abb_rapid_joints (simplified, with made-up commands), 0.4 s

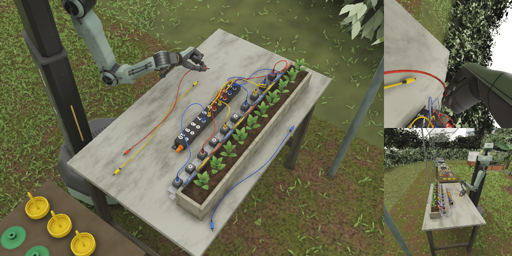R joints 56 8 121 51 -85 -109, 515 -332 914, 65 -52 -55, 63 78 1, 0, tips 20 44 148, 22 70 150, 9 54 76, -13 51 68. Torso joints 552. Base. Camera -380 -1541 2270, 36 52 -77, 83 -56 0
MoveAbsJ [55.6,7.9,121.3,50.7,-84.9,-109.4], v10, fine, tool0;
g_MoveTo 0.0;
Set_thumb [20.0,43.8,147.6];
Set_index [21.7,69.8,149.8];
Set_middle [8.5,54.4,76.2];
Set_ring [-13.4,51.3,67.6];
Set_torso [551.9];
Set_base [0.0,0.0,0.0];

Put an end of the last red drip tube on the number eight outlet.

MoveAbsJ [48.7,3.4,134.7,21.0,-80.5,-80.0], v300, fine, tool0;
Set_thumb [21.0,54.7,143.7];
Set_index [23.4,59.1,146.2];
Set_middle [8.5,54.5,76.2];
Set_ring [-13.4,51.3,67.5];
Set_base [0.1,0.0,0.0];
